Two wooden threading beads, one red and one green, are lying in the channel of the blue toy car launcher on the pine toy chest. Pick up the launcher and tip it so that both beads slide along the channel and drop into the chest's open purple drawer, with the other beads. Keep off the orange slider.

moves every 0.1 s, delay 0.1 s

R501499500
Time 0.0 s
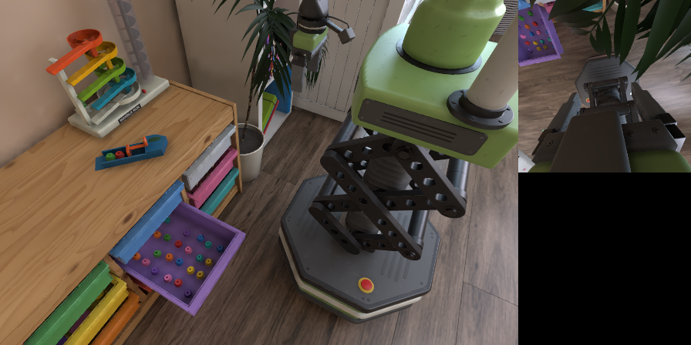C550 R529612419500600500548500588094e535489429

R497498493
R490498482500499501500
R480497470501498501500
R471496463501498502500
R462495461502496504500
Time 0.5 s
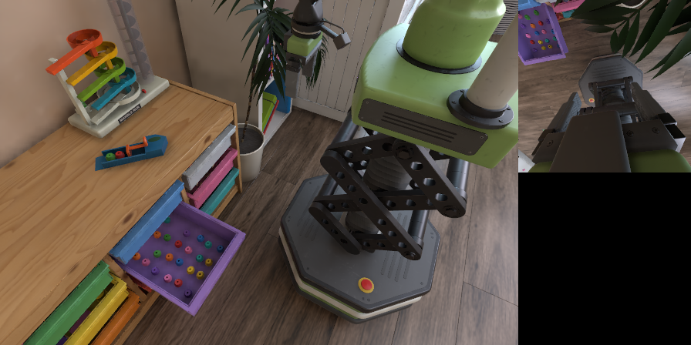C550 R524611411499600501547500588094e530489424

R455495462502494505500
R448494468503493507500
R443494477504492508500
R440494486504490510500
R438495495503488511500
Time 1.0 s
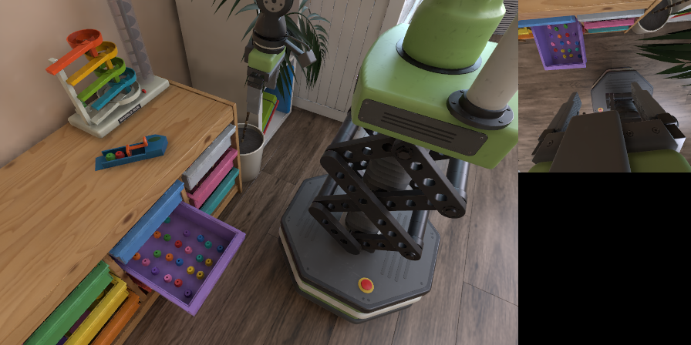C550 R498609395488599505537499593094e521489405

R437495503503487512500
R437495510503487512500
R438495514503487513500
R438494518502486514500
R439494520502486515500
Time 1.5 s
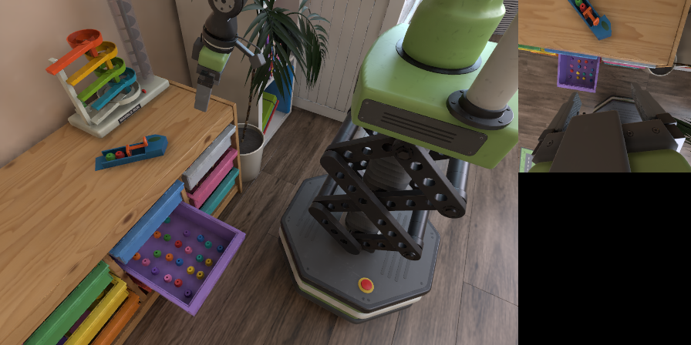C550 R466607397468594505515500599094e516494403

R439494521501485515500
R439494519500484516500
R440494518499483517500
R447494517499483518500
R457495514498484517500
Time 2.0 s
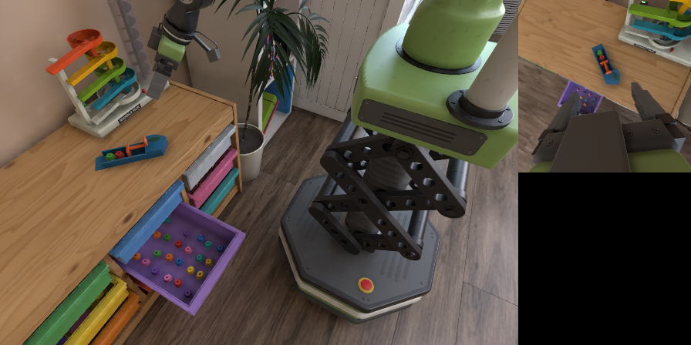C550 R434605405444583492487500599094e513507410

R470495509497486515500
R482495506497489512500
R491496504498492508500
hold
hold
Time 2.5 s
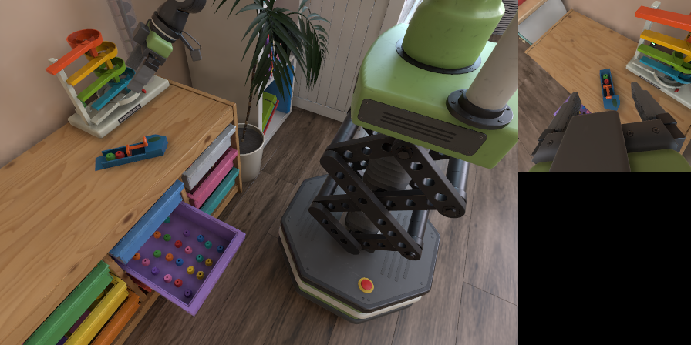C550 R422603408432570477468500595094e513521419

hold
hold
hold
R502498501
hold
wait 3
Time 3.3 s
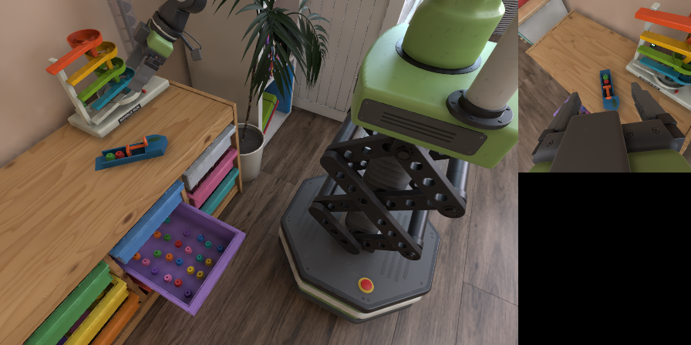C550 R422603409432570477468500595094e513521419

R502502500e501506503
R502508500e501512503
R502515500e500518501
R500519500e500523500
R500525500e499528500
R501526500e499528500
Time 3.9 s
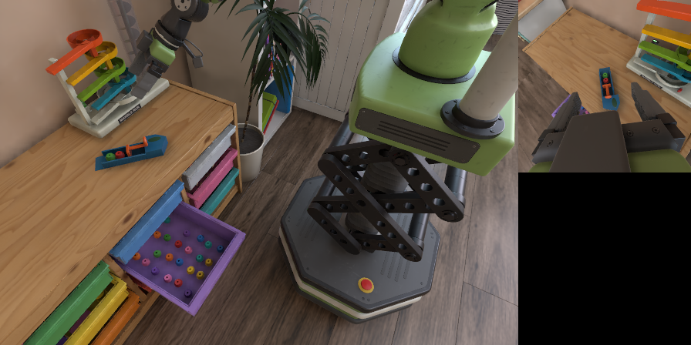C550 R422609409432570477468500595094e513528420

R501521500e499524500
R502520500e500522500
R501520500e500523500
R501520500e500523500
R501519500e500522500
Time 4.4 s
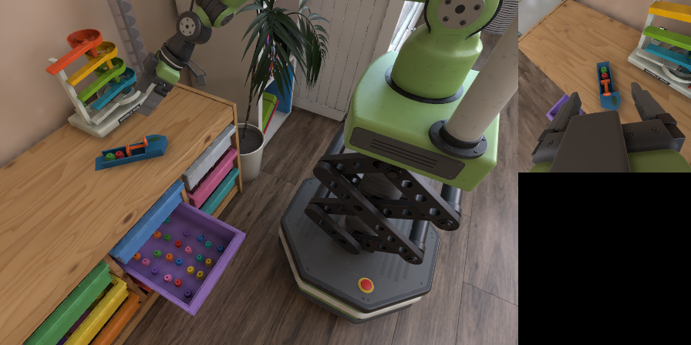C550 R423622408432570477468500595094e513540420

R501519501e500522500
R501519501e500522500
R501519500e500522500
R501519500e500522500
R501519500e500522499
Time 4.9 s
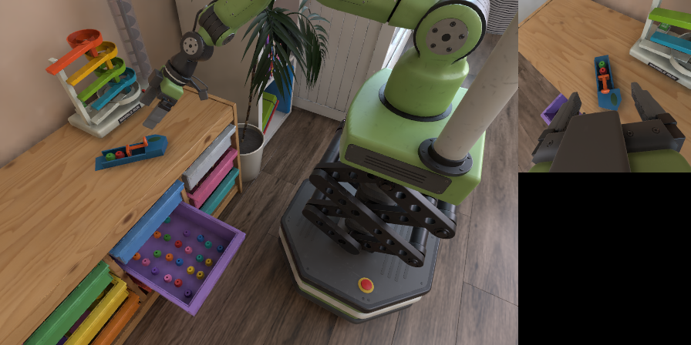C550 R422633408432570477468500595094e513551420

R501520501e500523499
R501519500e500522500
R501514500e501518500
R501507500
hold
